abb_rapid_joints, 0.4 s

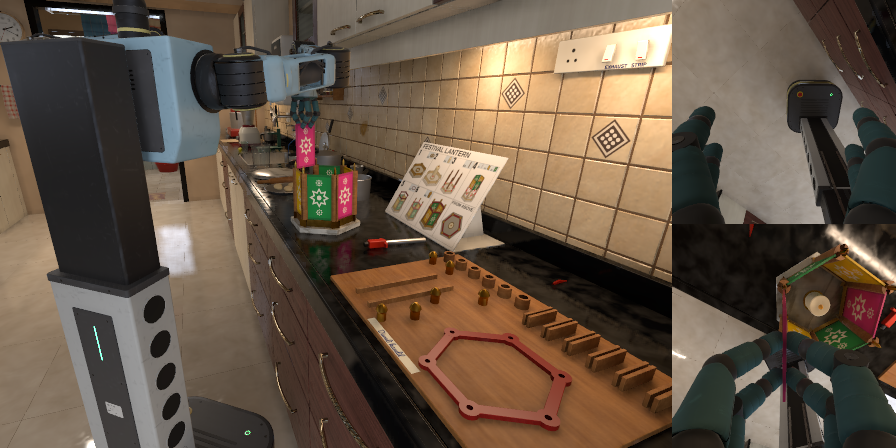R joints 99 26 -84 68 -86 102 -27, 565 -154 336, 0 -1 -100, -34 -94 1, 0, tips 19 -6 130, 19 7 130, -19 6 130, -19 -6 130. L joints 127 67 -105 122 112 -99 144, 378 251 359, 0 0 -100, 0 -100 0, 112, tips 19 66 131, 19 -66 131, -19 -66 131, -19 66 131. Torso joints 789. Base. Camera -600 -662 415, 90 30 -32, 32 -95 1
T_ROB_R: MoveAbsJ [99.4,26.4,-84.5,68.1,-85.9,102.3,-27.4], vmax, fine, tool0;
T_ROB_R: g_MoveTo 0.0;
T_ROB_R: Set_thumb [18.8,-5.8,130.1];
T_ROB_R: Set_index [18.6,6.9,130.3];
T_ROB_R: Set_middle [-18.6,6.4,130.3];
T_ROB_R: Set_ring [-18.6,-6.3,130.3];
T_ROB_L: MoveAbsJ [127.2,67.1,-104.9,121.5,112.4,-99.2,144.4], vmax, fine, tool0;
T_ROB_L: g_MoveTo 111.7;
T_ROB_L: Set_thumb [18.6,66.1,131.0];
T_ROB_L: Set_index [18.6,-66.1,131.0];
T_ROB_L: Set_middle [-18.6,-66.1,131.0];
T_ROB_L: Set_ring [-18.6,66.1,131.0];
Set_torso [788.8];
Set_base [0.0,0.0,0.0];

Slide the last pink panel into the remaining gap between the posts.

T_ROB_R: MoveAbsJ [98.5,26.8,-84.7,68.9,-86.3,101.5,-27.1], vmax, fine, tool0;
T_ROB_R: g_MoveTo 0.6;
T_ROB_R: Set_thumb [18.8,12.5,119.2];
T_ROB_R: Set_index [18.6,-21.8,110.6];
T_ROB_R: Set_middle [-18.6,-22.5,110.3];
T_ROB_R: Set_ring [-18.6,20.8,112.1];
